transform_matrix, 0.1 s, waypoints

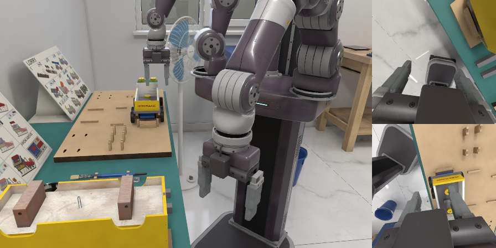R 188 -330 206, -1 -1 -100, 71 -70 1, 60. L 524 185 124, 0 0 -100, 0 -100 0, 94. Base. Camera 930 406 483, -72 -57 -40, -63 78 1
right matrix: 0.701 0.714 -0.007 0.188 0.713 -0.701 -0.015 -0.330 -0.016 0.005 -1.000 0.206; gripper: 0.060
left matrix: 1.000 0.000 -0.002 0.524 0.000 -1.000 0.000 0.185 -0.002 0.000 -1.000 0.124; gripper: 0.094
base: 0.000 0.000 0.000

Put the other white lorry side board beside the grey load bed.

right matrix: 0.707 0.708 0.001 0.194 0.708 -0.707 -0.002 -0.325 -0.001 0.002 -1.000 0.203
left matrix: 1.000 0.000 -0.001 0.524 0.000 -1.000 0.000 0.184 -0.001 0.000 -1.000 0.124
